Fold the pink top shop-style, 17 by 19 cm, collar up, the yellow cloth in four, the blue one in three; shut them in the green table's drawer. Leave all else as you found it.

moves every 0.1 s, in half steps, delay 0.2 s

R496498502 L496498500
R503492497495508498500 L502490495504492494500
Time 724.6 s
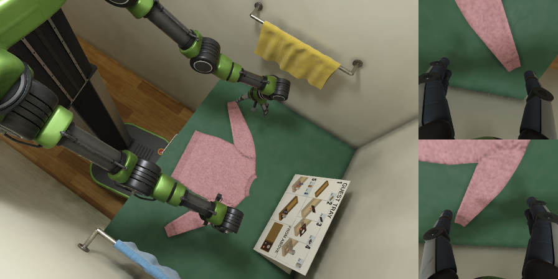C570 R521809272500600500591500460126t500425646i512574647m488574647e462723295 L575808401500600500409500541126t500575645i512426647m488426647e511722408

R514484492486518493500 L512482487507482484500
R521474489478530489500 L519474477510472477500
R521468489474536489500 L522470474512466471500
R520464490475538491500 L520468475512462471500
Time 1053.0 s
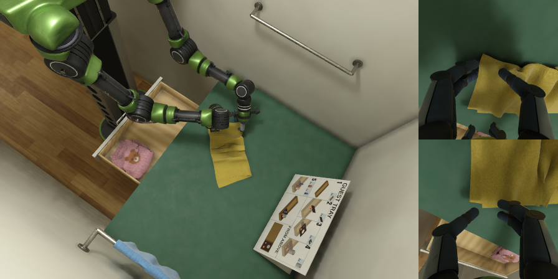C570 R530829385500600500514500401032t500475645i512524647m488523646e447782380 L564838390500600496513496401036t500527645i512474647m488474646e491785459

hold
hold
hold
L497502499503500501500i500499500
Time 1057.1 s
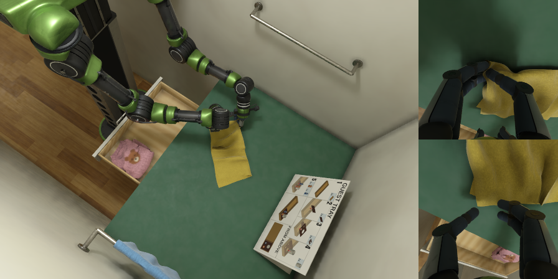C570 R530829385500600500514500401032t500475645i512524647m488523646e447782380 L564839395500600498514498401000t500504641i512493645m488493644e489786462

L497500514
hold
hold
L498498501
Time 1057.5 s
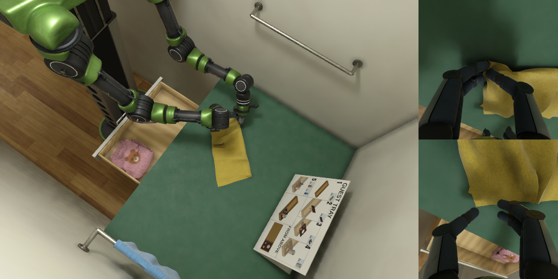C570 R530828385500600500514500401032t500475645i512524647m488523646e447782380 L563839399500600498514498401000t500504641i512493645m488493644e488787464

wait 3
L501498502
L503498501
L510498503
L514498503
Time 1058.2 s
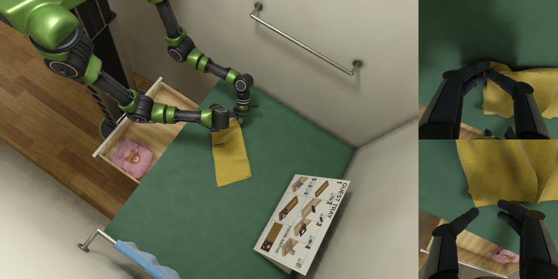C570 R530828385500600500514500401032t500475645i512524647m488523646e447782380 L563839399500600498514498401000t500504641i512493645m488493644e487787464

L517498506
L517498506
L519498505
L519498505
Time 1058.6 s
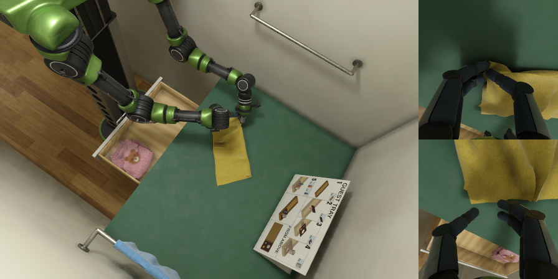C570 R530829385500600500514500401032t500475645i512524647m488523646e447782380 L566839400500600498514498401000t500504641i512493645m488493644e489786463

L519498505
L519498505
L519498503
L517498504
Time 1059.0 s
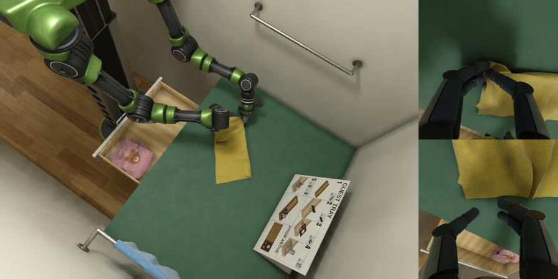C570 R530828385500600500514500401032t500475645i512524647m488523646e447782380 L569839401500600498514498401000t500504641i512493645m488493644e492785463

L514498503
L510498504
hold
hold
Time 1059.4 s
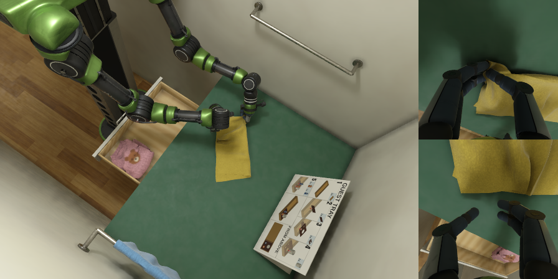C570 R530829385500600500514500401032t500475645i512524647m488523646e447782380 L572839401500600498513498401000t500504641i512493645m488493644e494784462

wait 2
R501498502m500501500
R502498506499500498500t500499500i500501500 L497498499501500502500
R506498510 L498498501499500503500
R511500517498500496500m500501500 L498498501500500504500
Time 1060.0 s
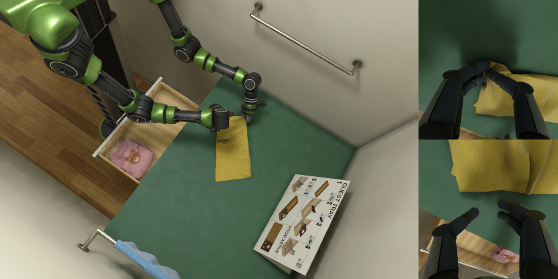C570 R530829385500600500514500401032t500475645i512524647m488524646e447782380 L573839402500600498514498401000t500504641i512493645m488493644e495784462

R517500521500500494500 L500498500499500507500
R521500524499500492500t500499500m500501500 L500498500499500507500
R521500524499500492500 L500498500499500507500
R521500526499500492500i500501500m500501500 L498500501499500507500
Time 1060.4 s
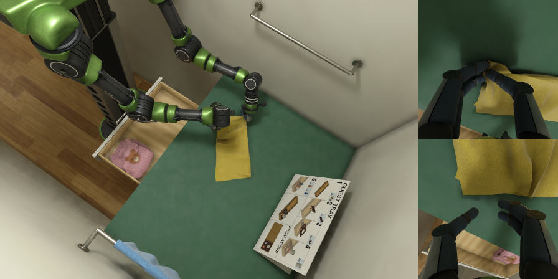C570 R532829388502600500514499401034t500474645i512525647m488525646e448781381 L573839402498600498514498401000t500504641i512493645m488493644e496784462

R521500526499500492500 L498498501499500509500
R521500524499500492500 L498498501499500509500
R521502524499500492500 L498498501499500509500
R521502524499500492500 L498498501499500507500
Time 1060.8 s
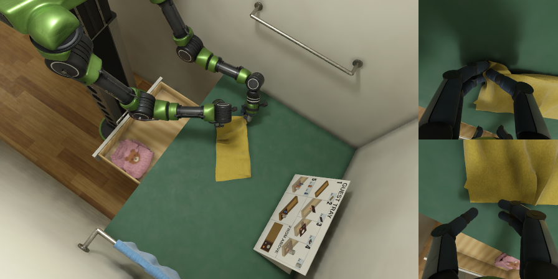C570 R535829391506600499514498401035t500473645i512525647m488525646e449781383 L573839401494600497514498401000t500504641i512493645m488493644e498783461

R522504523497500493500 L498498501499500507500
R522506521497500493500 L500498500499500507500
R522510521 L500498500499500509500
R522512521498500494500 L499498498499500509500
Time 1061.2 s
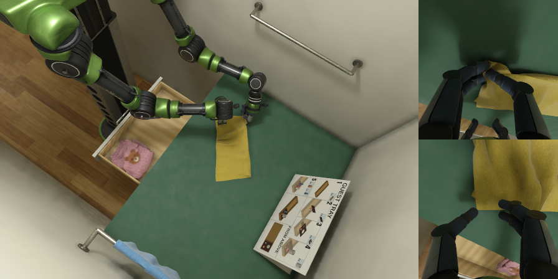C570 R539829395510599498513497401036t500473645i512526647m488526647e450780384 L573839402489599497514498401000t500504641i512493645m488493644e500781461

R520514518498502494500 L497498499499500507500
R518516517 L498498501499500507500
R512512513497500497500
R508508510
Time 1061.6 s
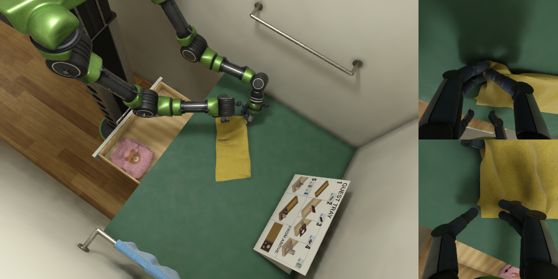C570 R544831399513599496513495401036t500473645i512526647m488526647e452779386 L573839401484599496514498401000t500504641i512493645m488493644e502780460

R503504503499500498500
hold
L497498499
R497498499
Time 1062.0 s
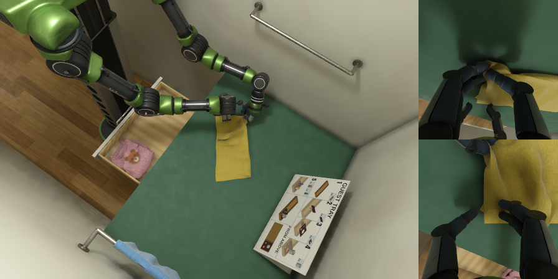C570 R546834401514599495513493401036t500473645i512526647m488526647e454778387 L573839402482598496514498401000t500504641i512493645m488493644e503780460

hold
hold
R498502501
R498504501
R498508501
